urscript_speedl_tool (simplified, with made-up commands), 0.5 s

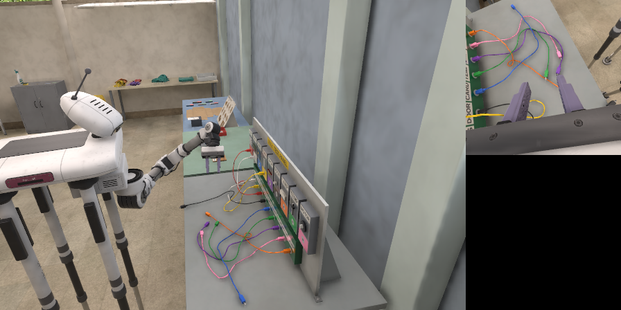R -124 638 1208, 0 73 -69, -100 1 0, 42. Base. Camera 879, -2 42 91, 100 4 0

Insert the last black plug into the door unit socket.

speedl(in_tool([-0.053, 0.127, 0.002, -0.82, 0.02, 0.84]), a=5)
rq_move(158)
set_base([0.000, 0.000, 0.000])
